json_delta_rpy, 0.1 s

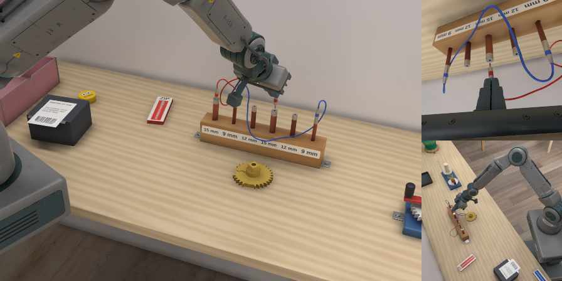R 684 -202 175, 67 8 -74, -12 99 -1, 0. Base. Camera -204 -803 756, 62 55 -56, 68 -74 2

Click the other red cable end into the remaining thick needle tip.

{"arm": {"position": {"x": -0.4, "y": -0.1, "z": -4.0}, "rotation": {"roll": 0.1, "pitch": 0.5, "yaw": 0.0}}}
